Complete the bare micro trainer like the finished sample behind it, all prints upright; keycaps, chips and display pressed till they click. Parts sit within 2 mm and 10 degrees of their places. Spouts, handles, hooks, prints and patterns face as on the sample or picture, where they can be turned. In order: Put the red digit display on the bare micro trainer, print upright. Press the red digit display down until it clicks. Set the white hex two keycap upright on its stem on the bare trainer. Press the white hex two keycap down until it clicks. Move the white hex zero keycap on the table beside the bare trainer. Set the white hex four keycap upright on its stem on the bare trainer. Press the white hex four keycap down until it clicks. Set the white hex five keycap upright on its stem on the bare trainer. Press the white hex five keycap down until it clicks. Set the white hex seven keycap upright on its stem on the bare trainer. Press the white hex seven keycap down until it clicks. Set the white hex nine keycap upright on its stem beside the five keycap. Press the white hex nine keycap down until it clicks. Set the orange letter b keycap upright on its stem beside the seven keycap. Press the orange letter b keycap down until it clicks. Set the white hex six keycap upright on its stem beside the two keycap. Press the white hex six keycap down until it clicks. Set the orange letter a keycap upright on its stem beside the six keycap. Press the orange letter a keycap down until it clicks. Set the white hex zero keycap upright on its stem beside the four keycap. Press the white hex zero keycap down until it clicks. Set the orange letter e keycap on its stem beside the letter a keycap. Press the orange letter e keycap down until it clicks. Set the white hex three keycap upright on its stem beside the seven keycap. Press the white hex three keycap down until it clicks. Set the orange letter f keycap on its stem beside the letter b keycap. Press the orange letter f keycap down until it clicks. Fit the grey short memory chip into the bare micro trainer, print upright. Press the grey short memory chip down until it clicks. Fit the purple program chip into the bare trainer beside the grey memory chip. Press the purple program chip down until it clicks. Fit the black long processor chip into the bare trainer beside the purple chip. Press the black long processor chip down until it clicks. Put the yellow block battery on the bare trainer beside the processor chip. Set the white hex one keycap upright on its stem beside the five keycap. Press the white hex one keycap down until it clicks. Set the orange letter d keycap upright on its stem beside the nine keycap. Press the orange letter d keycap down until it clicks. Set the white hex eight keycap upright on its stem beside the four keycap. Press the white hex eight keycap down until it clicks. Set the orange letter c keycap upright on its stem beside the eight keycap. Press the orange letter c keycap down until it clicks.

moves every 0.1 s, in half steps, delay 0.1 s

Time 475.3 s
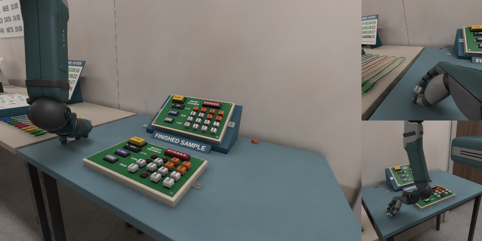C517 R407567392442573536553500585019t515524625i515570626m506544574e423443358

R503502499505504507500t500506500i500495500
R504502497509508513500
R504502497508506511500t500506500i500494500
Rt500505500i500494500
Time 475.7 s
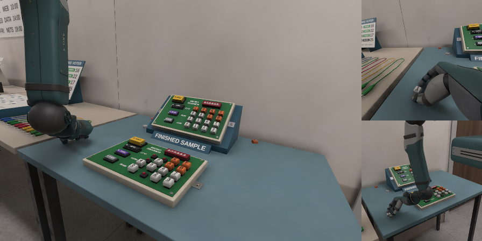C517 R408567392440570539555500584015t515526625i515568626m506544574e424446358

Rt500505500i500494500
Rt499505500i500494500
Rt500501500i500498500
R500500500498500499500t500501499i500498499m500500499
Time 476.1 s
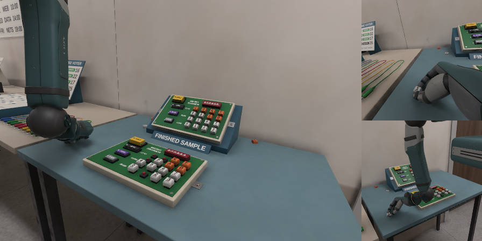C517 R408567392439567542556499583006t516532625i515562626m506544574e424447357

R499500502495496493500
R498498504490490484500
R496496505482480469500m500500499
R495494506477468456500
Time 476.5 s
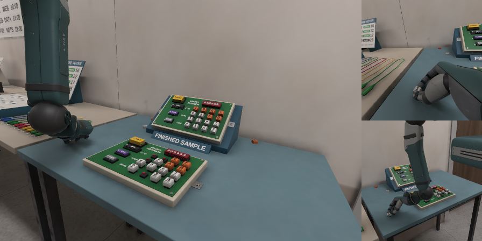C517 R408567392441571538554500584006t516531625i515561625m506544574e424444358

R491494509475450441500
R491494509479436432500
R489496508486424431500
R489498504494420435500
